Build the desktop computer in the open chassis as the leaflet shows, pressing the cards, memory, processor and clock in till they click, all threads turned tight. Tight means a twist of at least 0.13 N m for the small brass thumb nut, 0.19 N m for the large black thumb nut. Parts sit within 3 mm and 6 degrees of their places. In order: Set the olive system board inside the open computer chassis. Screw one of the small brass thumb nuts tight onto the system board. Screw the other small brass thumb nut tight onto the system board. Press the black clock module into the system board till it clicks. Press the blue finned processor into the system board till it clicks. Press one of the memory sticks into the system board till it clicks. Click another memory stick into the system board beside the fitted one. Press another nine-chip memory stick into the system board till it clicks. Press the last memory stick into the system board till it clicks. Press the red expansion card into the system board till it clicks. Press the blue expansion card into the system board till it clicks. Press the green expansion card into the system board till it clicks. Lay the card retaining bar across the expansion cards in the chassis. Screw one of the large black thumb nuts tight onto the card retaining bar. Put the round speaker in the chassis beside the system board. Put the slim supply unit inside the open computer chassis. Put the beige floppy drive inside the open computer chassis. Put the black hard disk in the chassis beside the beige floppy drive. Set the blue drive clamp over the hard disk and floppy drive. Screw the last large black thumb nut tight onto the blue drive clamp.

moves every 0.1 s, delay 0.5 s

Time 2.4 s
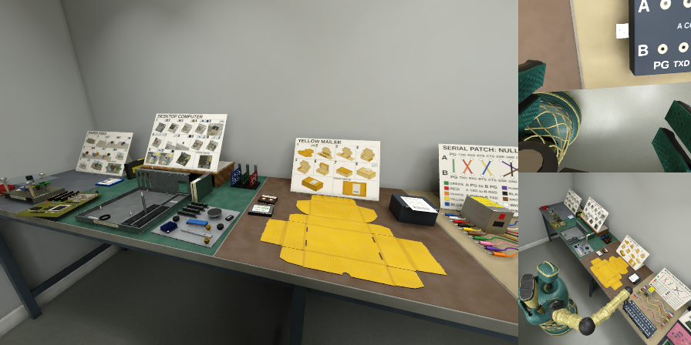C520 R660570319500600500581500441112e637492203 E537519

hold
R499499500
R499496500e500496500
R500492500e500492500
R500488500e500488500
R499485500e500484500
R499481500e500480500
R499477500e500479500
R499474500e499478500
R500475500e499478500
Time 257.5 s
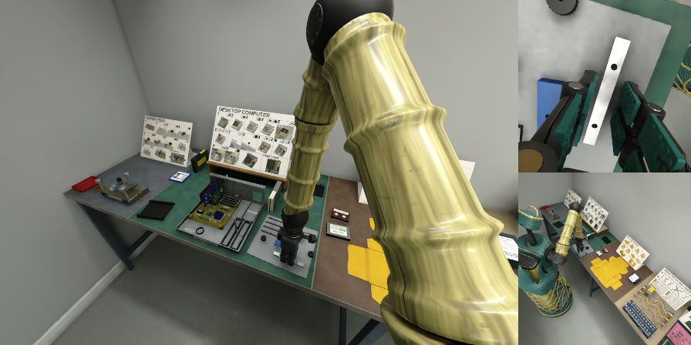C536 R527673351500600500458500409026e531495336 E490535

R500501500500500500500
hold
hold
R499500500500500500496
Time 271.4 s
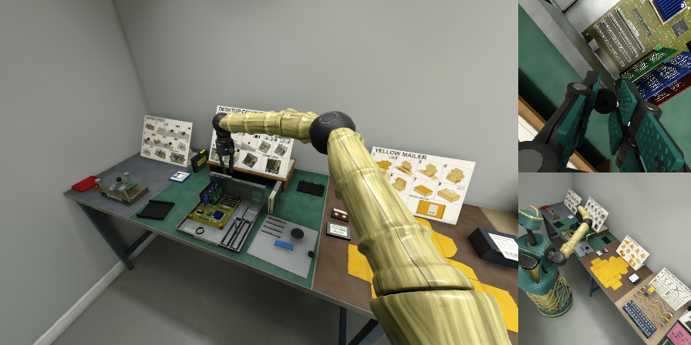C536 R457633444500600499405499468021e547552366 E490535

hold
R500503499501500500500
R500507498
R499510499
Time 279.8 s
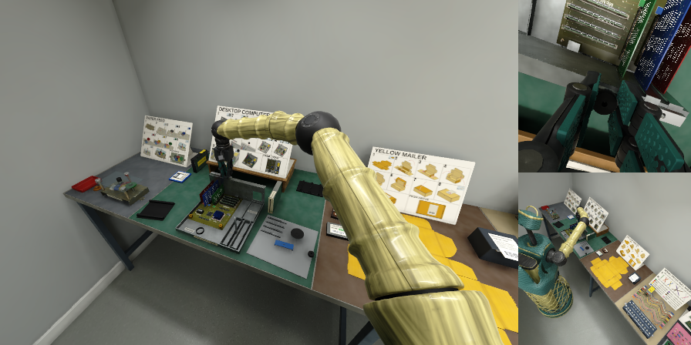C536 R455642447500600500408500539021e537551365 E490535

R500499499500554500500
R500499499500554500500
R499499499499555500500e490493496
R499499499499555500500
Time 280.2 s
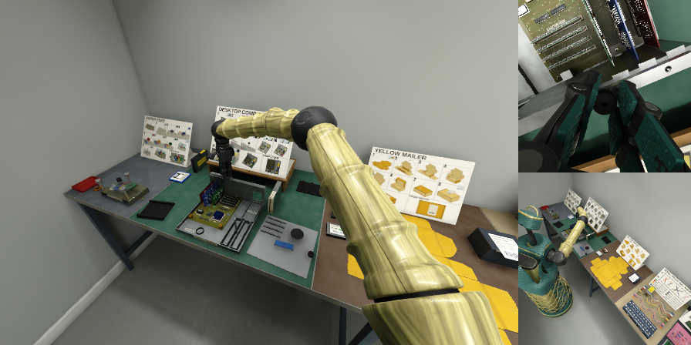C536 R454642447500600500462500593021e533548363 E490535

R499499499500555500500
R499499499499555500500e489493496
R499499499499555500500
R499499499499554500500
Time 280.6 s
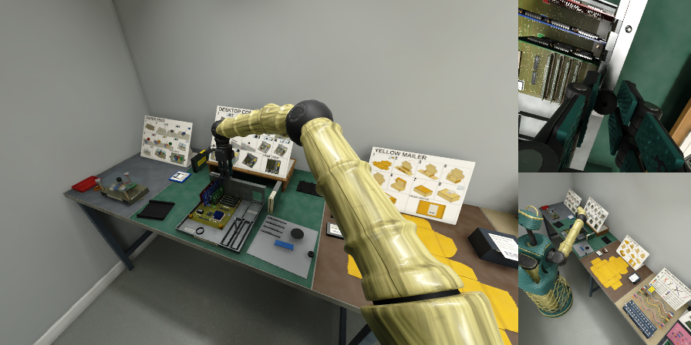C536 R455642447500600500542500591021e529543362 E490535

R499499498499554500500e488493494
R499499498499555500500
R499499498499555500500
R499499498499556500500e486494494
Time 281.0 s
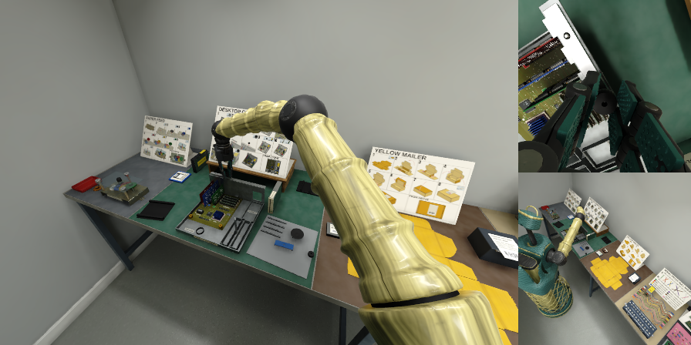C536 R455642447500600500595500530021e525540360 E490535

R498499498499557500500
R499499499499557500500
R498499499500557500500
R498499499500542500500e488497495
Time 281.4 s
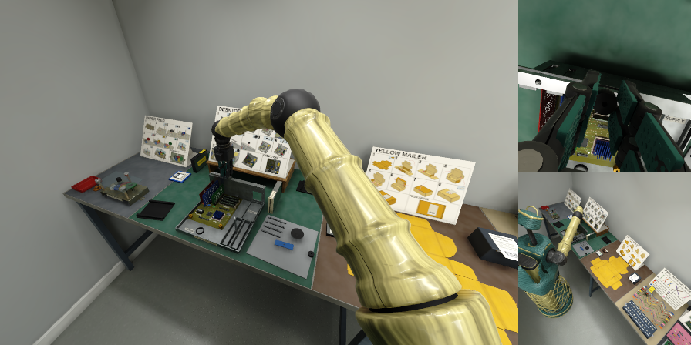C536 R455642447500600500587500450021e519536357 E490535

R498499499500519500500
hold
hold
R498499499499499500511
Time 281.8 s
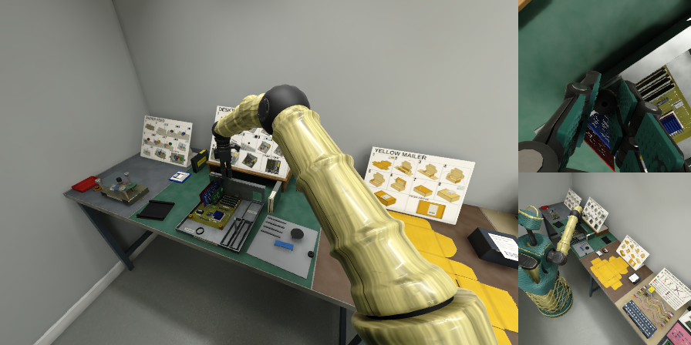C536 R455642447499600500519500402021e512534353 E490535

hold
hold
R500500500500500500500
R500500500500495500500
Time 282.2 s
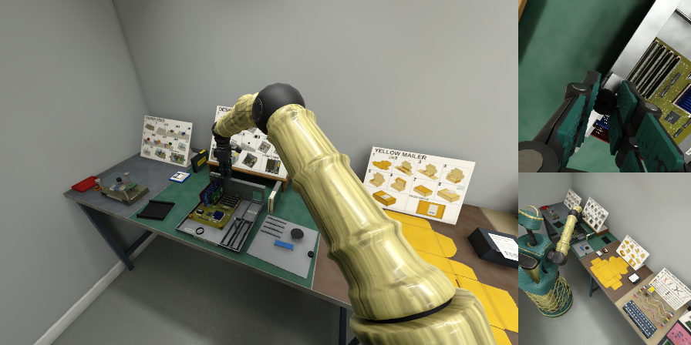C536 R455642447499600500491500400021e509532352 E490535

R500500499500473500500
R501500500500452500500
R501500500500444500500
R500500500500443501500e519506508
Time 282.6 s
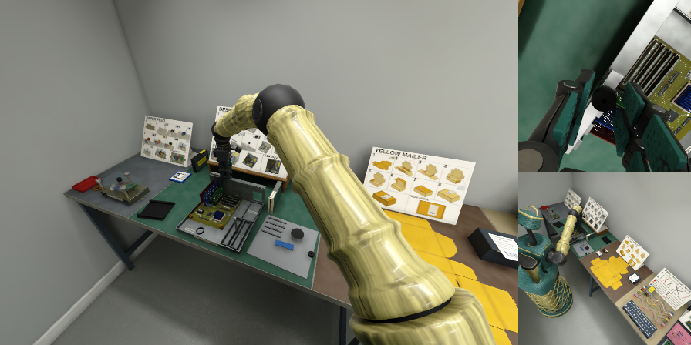C536 R455642447499600499492499400032e509533352 E490535

R500500500500444501500
R500500500500445500500
R500500500501445500500e516508507
R500499499500445500500
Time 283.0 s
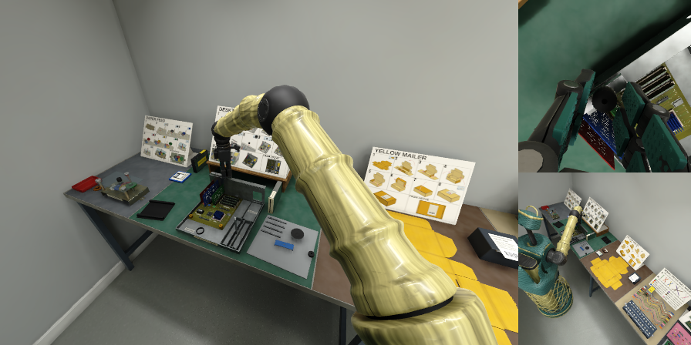C536 R455642447500600499539499408032e512534354 E490535

R501499499500446500500
R500500500500446500500
R500500500500445500500e514510506
R500500500500445500500
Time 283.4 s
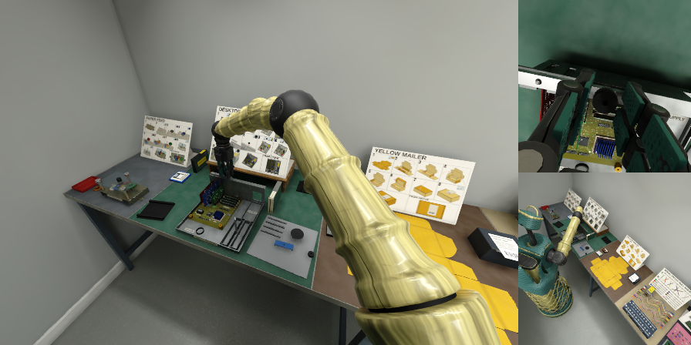C536 R454642447500600499595500468032e518537357 E490535

R500500500500445501500
R500500500500446501500
R499500499500446500500e511510505
R499500499500445500500
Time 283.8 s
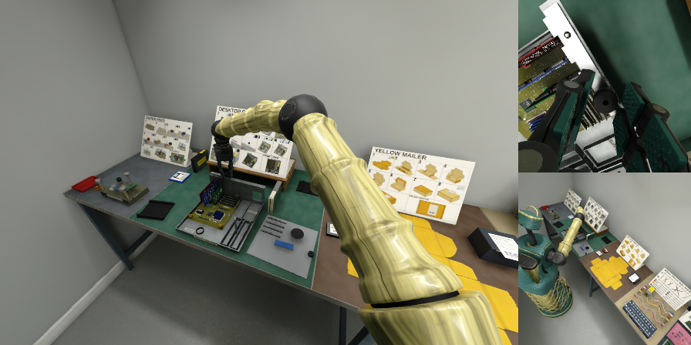C536 R455642447501600499588500548032e524540359 E490535

R500500500500446500500
R500500500500447500500
R500500500500447500500e510511503
R500500500500448501500
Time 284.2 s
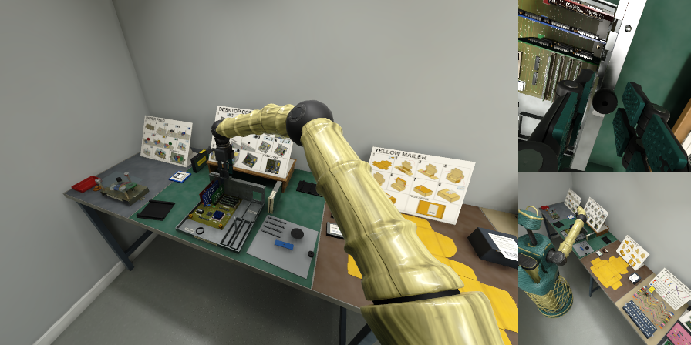C536 R455642447500600500524500597032e529544362 E490535

R501500500500448501500
R500499500500448500500
R499500499501448500500e509512504
R499500499500448500500e513518504
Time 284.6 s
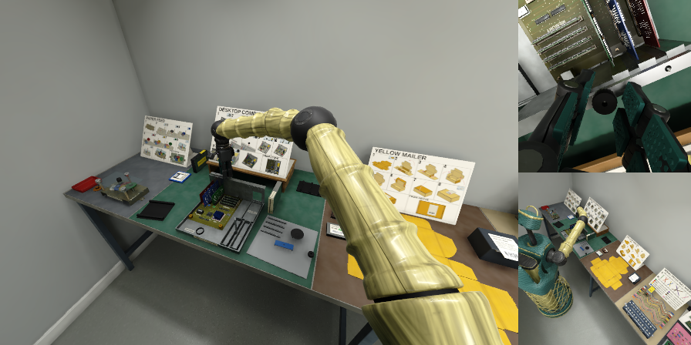C536 R454642447501600500446501584032e533548363 E490535

R500500500500448500468e515530507
R500500501500463500500e513528505
R501501500500485500500
hold
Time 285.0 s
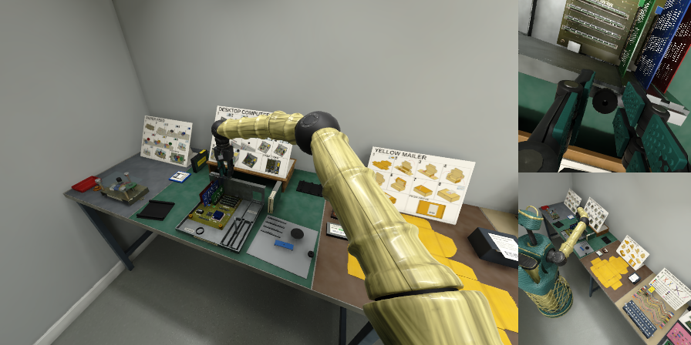C536 R454641447500600500402500520032e536551365 E490535

hold
hold
R499500499500522500500e490479496
R499500499500544500500e483466493
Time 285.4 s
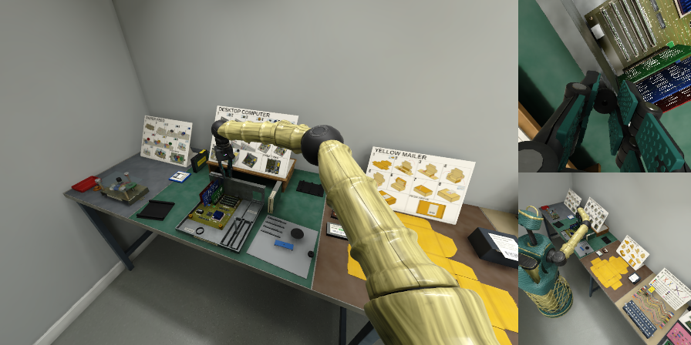C536 R454641447500600500409500459022e542561367 E490535

R499500499500552500500
R499500499500553500500
R500500499500553500500
R499500499500553500500
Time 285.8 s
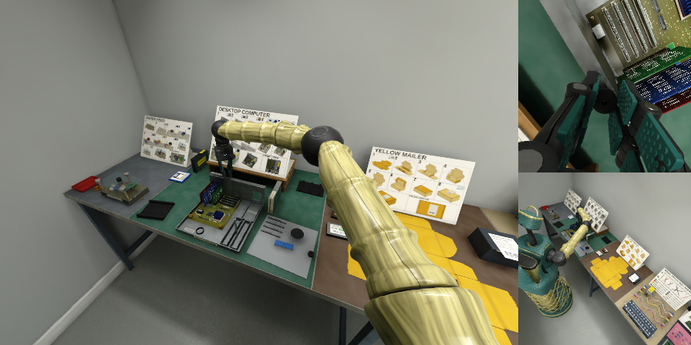C536 R455642447500600500407500463021e542562367 E490535

R499500499500553500500e493493498
R499500499500552500500
R499500499499552500500
R499500499499554500500e491493497
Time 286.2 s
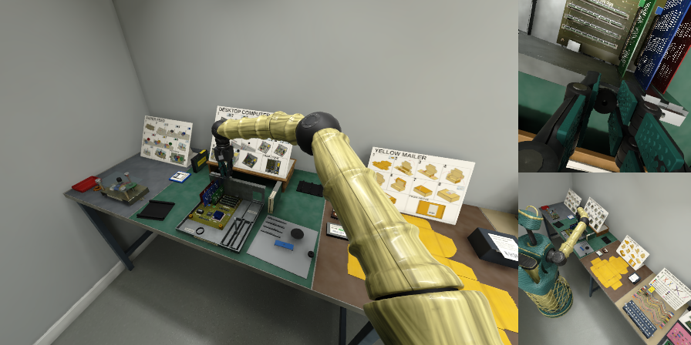C536 R455642447500600500408500538021e537552365 E490535

R499500499500555499500
R499500499499555500500
R499500499499554500500e490493496
R499500499499554500500
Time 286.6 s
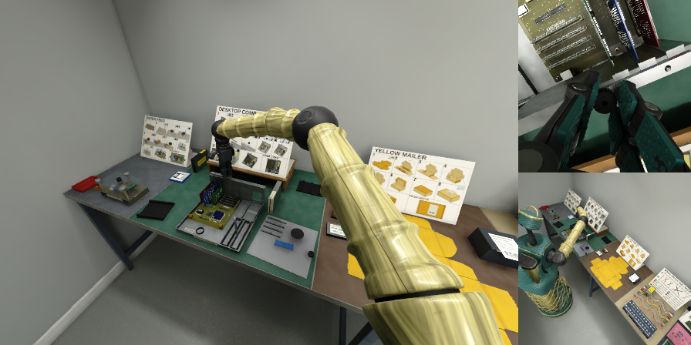C536 R455642447500600500462500593021e534548363 E490535

R499500499499555500500
R499500499499555500500e488493495
R499500499499555500500
R499500499499555500500
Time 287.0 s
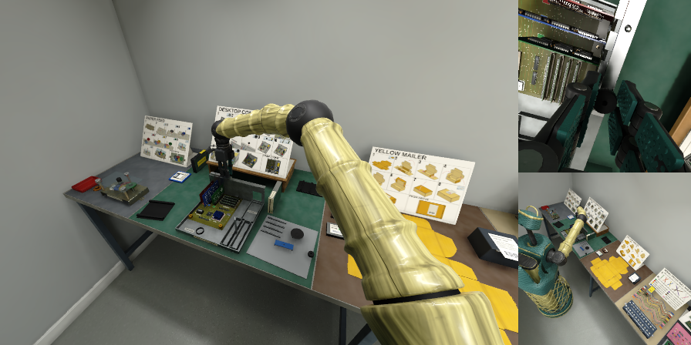C536 R455642447500600500543500591021e529544362 E490535

R499500499499555500500e488494495
R499500499499554500500
R499500499499554500500
R499500499499556500500
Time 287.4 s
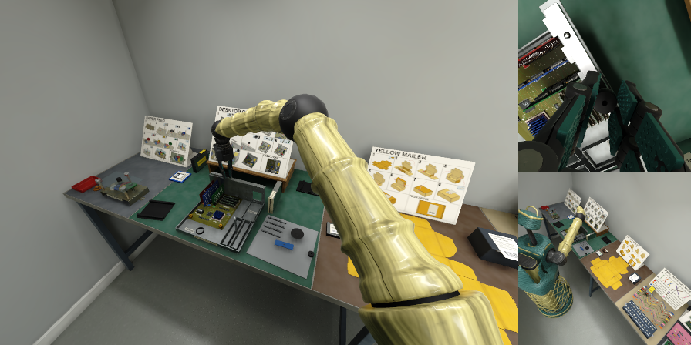C536 R455641447500600500595500530021e525540360 E490535

R499500499500557500500e486494494
R499500499500557500500
R499500499500557500500
R499500499500542500500
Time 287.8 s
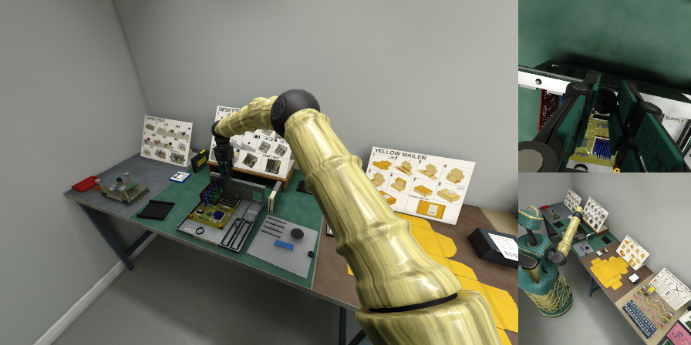C536 R455642447500600500587500450021e519536357 E490535

R498500499500519500500
R499500499
hold
R499500499500500500511
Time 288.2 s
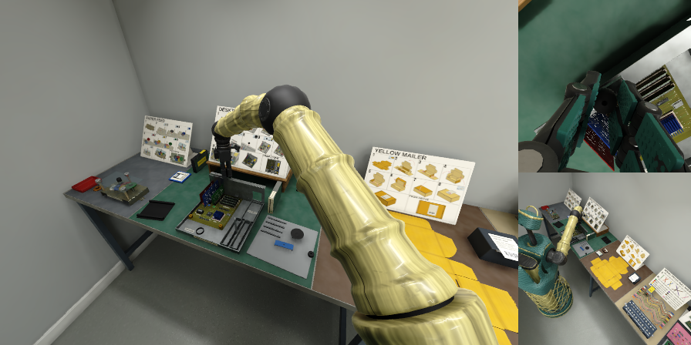C536 R455642447500600500519500402021e512534354 E490535

hold
hold
R500499500500499500500
hold
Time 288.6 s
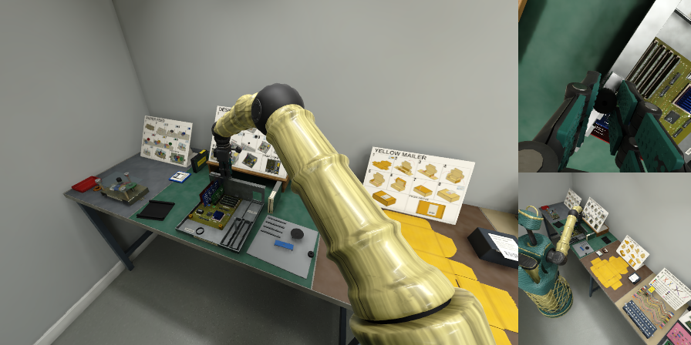C536 R455642447500600500491500400021e508533352 E490535

R500500500500484500500
R500500500500461500500
R500500500500447500500e519506509
R501499500500443500500
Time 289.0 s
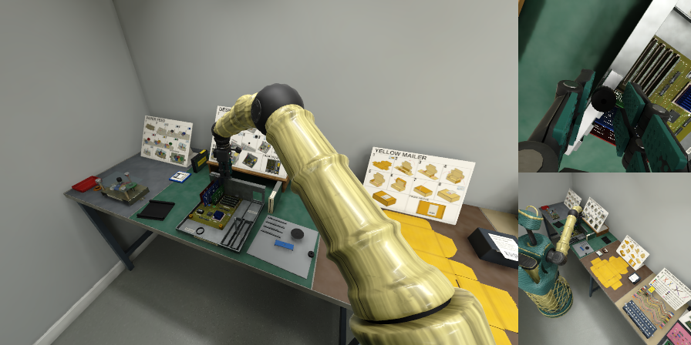C536 R455642447500600500491500400032e508533352 E490535

R500500500500444501500
R500500499500445501500
R500500499500445500500e516509508
R500499500500445500500
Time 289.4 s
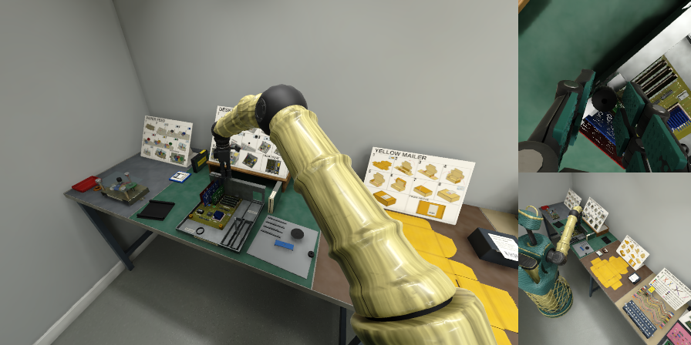C536 R455642447500600500529500404032e511533353 E490535

R500500500500445500500
R500500500500445500500
R499500500500446500500e513510506
R500500500500446500500
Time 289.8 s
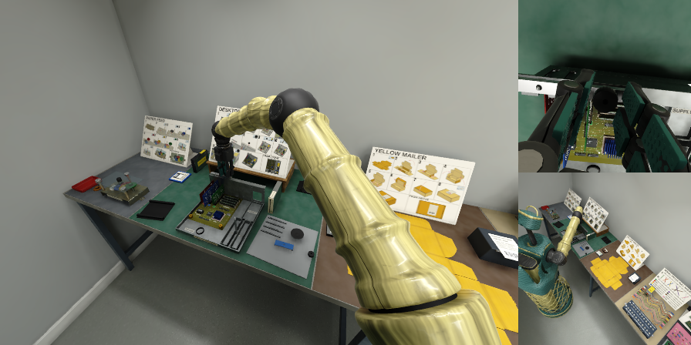C536 R455642447500600499591500458032e518536356 E490535

R500500500500445500500
R500500500500445500500e512510505
R500499499500445500500
R500500499500445501500
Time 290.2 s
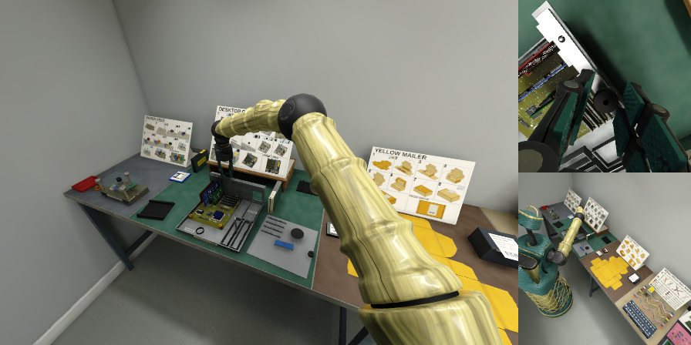C536 R455642447500600499592500539032e524539359 E490535

R500501500500446501500
R500500500500447500500e508510504
R499499500500447500500
R500500500500448500500
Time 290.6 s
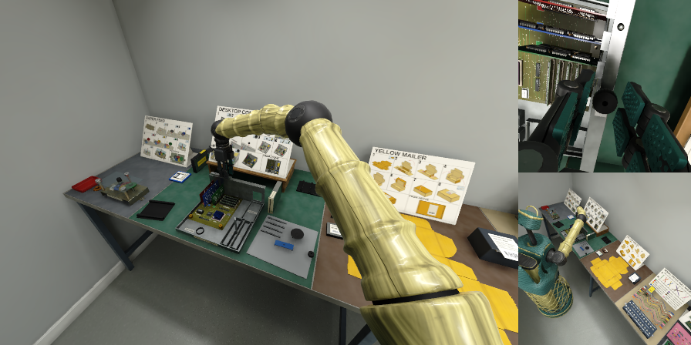C536 R455642447501600499533500594032e529544362 E490535

R500500499500448500500e509510503
R500500499500448500500
R500500500500448501500e511513504
R500500500500448501500e512514504
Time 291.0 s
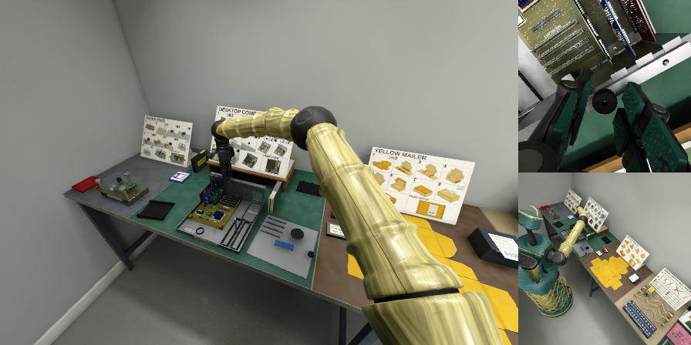C536 R455642447501600500454501589032e533547363 E490535

R500501500500447500500e513525506
R499500500500454500468e514529505
R501501500500474500500
R500500500
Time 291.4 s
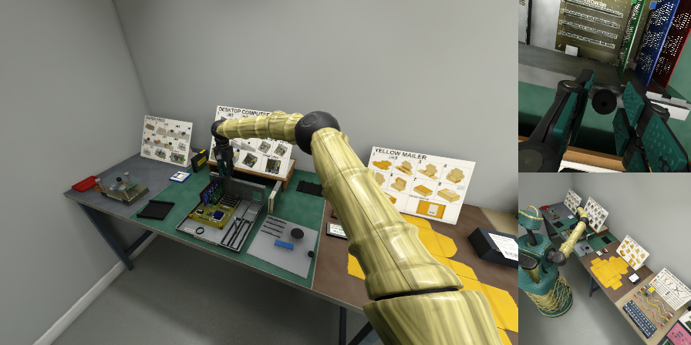C536 R455641447501600500405500530032e536551365 E490535

hold
hold
hold
R499500499500522500500e491480496
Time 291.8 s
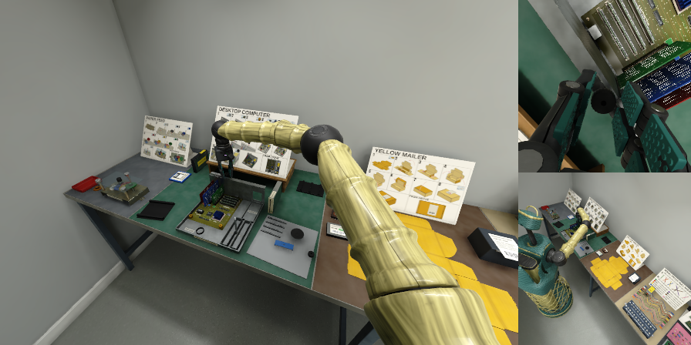C536 R455642447500600500408500461023e542561367 E490535

R499500499500544500500e483467493
R499500499500552500500
R499500499500553500500
R500500499500553499500
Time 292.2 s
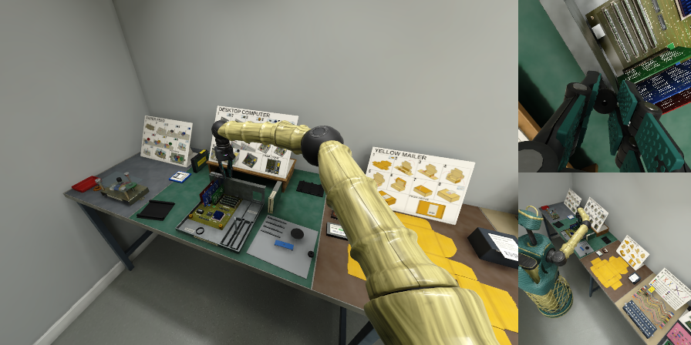C536 R455642447500600500409500459021e542562367 E490535

R499500499500552499500e492492497
R499500499500552499500
R499500499500552500500
R499500499499553500500e491493497
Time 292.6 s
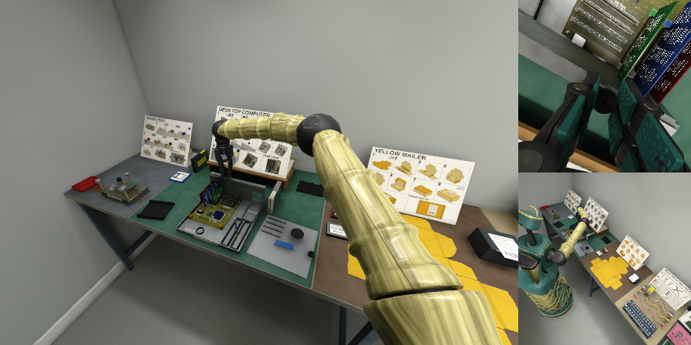C536 R455642447500600500402500519021e538553365 E490535

R499500499499554499500
R499500499499554500500
R499500499499554500500e492494497
R499500499499554500500
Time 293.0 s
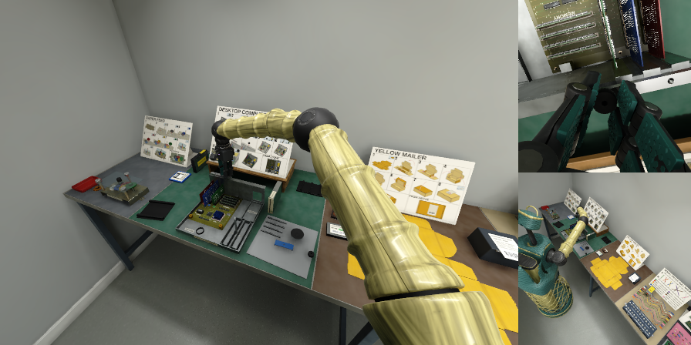C536 R455642447500600500445500583021e535549364 E490535

R499500499499555500500
R499500499499555500500
R499500499499555500500e490494496
R499500499499555500500
